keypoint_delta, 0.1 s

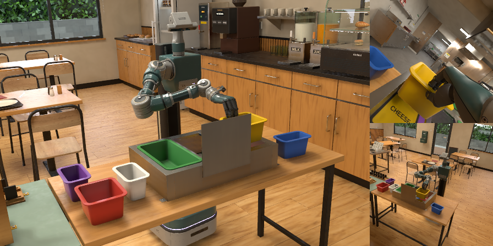R 212 535 1724, 30 86 -41, 57 -51 -64, 0, tips 16 38 123, 22 53 126, 4 51 125, -12 49 121, -27 49 109. Base. Camera 756, -1 31 95, 100 4 0

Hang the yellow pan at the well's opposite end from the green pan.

R503528507498499494498499495t498518493i498485494m500497498r500498499l500499500 B500500500
